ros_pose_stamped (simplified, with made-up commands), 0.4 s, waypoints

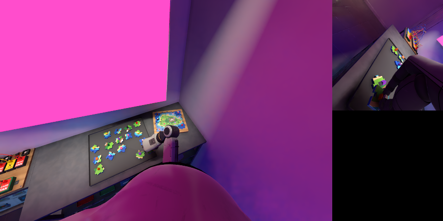R 396 168 89, 21 18 -96, -50 86 5, 0, tips 20 42 148, 22 68 150, 8 53 76, -14 50 68. Base. Head 9 50. Camera 106 12 868, 64 10 -76, 15 -99 0
pose: {position: {x: 0.3963, y: 0.1681, z: 0.0891}, orientation: {x: -0.254, y: 0.957, z: 0.061, w: 0.126}}
gripper: {position: 0.0002}
thumb: {thumb_x: 0.0195, thumb_y: 0.0415, thumb_z: 0.1484}
index: {index_x: 0.0216, index_y: 0.0683, index_z: 0.1504}
middle: {middle_x: 0.0084, middle_y: 0.0533, middle_z: 0.0763}
ring: {ring_x: -0.0138, ring_y: 0.0505, ring_z: 0.0681}
base: {forward: 0.0000, left: 0.0000, turn_left: 0.000}
head: {pan: 0.150, tilt: 0.868}

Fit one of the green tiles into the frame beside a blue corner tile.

pose: {position: {x: 0.4004, y: 0.1651, z: 0.0908}, orientation: {x: -0.244, y: 0.960, z: 0.060, w: 0.126}}
gripper: {position: 0.0000}
thumb: {thumb_x: 0.0206, thumb_y: 0.0521, thumb_z: 0.1450}
index: {index_x: 0.0234, index_y: 0.0578, index_z: 0.1469}
middle: {middle_x: 0.0084, middle_y: 0.0533, middle_z: 0.0761}
ring: {ring_x: -0.0138, ring_y: 0.0509, ring_z: 0.0677}
base: {forward: -0.0001, left: 0.0000, turn_left: 0.000}
